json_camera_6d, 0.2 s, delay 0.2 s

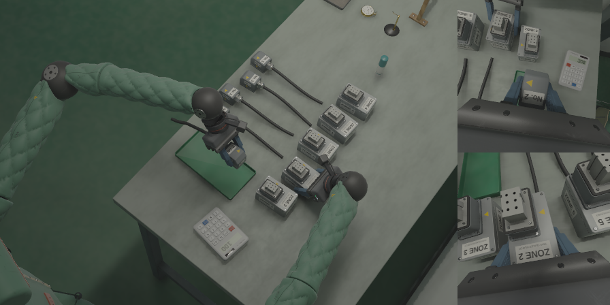R 237 89 2015, -51 -3 86, 64 -68 35, 70. L 18 11 1908, 37 69 63, -66 67 -35, 42. Camera 1862, 2 -45 -89
{"right": {"position": [0.237, 0.089, 2.015], "rotation": [-0.572, -0.735, -0.365, 0.644, -0.678, 0.354], "gripper": 0.070}, "left": {"position": [0.018, 0.011, 1.908], "rotation": [0.659, 0.282, -0.697, -0.656, 0.669, -0.350], "gripper": 0.042}}

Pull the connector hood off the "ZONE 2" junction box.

{"right": {"position": [0.236, 0.092, 2.020], "rotation": [-0.569, -0.735, -0.369, 0.645, -0.677, 0.354], "gripper": 0.060}, "left": {"position": [0.011, 0.040, 1.967], "rotation": [0.660, 0.285, -0.695, -0.658, 0.665, -0.352], "gripper": 0.032}}
